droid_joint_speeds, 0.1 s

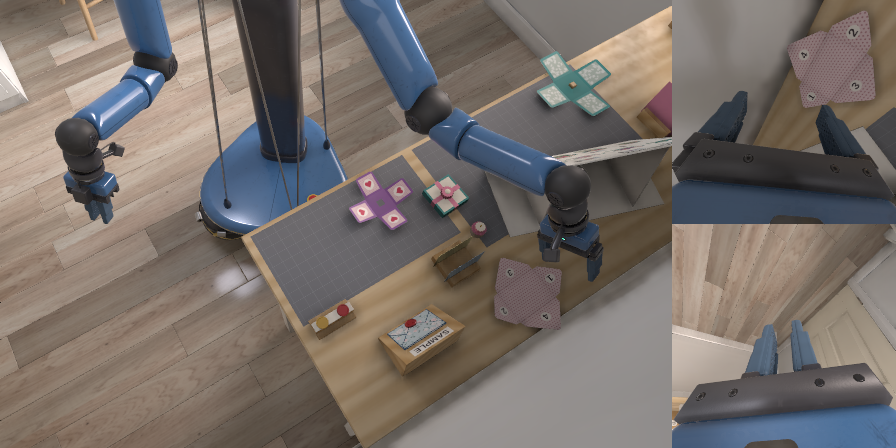R joints 8 1 118 0 -98 0, 491 -274 82, 34 -5 -94, 14 99 0, 21. L joints 52 41 72 -1 -84 93, 497 753 181, 28 39 -88, -50 -72 -48, 88. Torso joints 692. Base. Camera 907 300 1181, -39 -3 -92, -13 99 2

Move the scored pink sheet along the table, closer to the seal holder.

[0.01, 0.00, 0.01, 0.01, 0.00, -0.01, 0.77, 0.02, -0.34, 1.14, 0.16, -0.82, -0.24, 0.07, -0.001, 0.000, 0.000, 0.00]
